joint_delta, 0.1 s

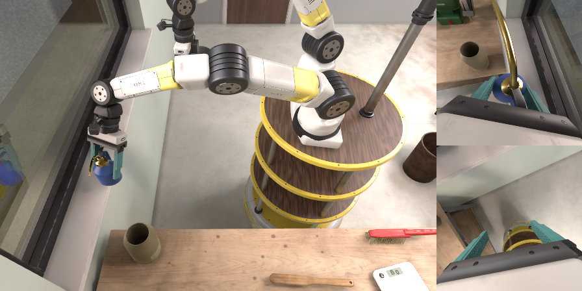R joints -28 31 0 87 -9 66 32, 577 77 350, 0 0 -100, 0 -100 0, 110. L joints 24 55 22 59 -61 65 -91, 768 462 235, 11 48 -87, 97 -23 -1, 70. Camera 336 904 986, 9 -62 -78, -99 -16 1

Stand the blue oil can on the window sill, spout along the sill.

R500500500500500501500500 L466546506433494498455490
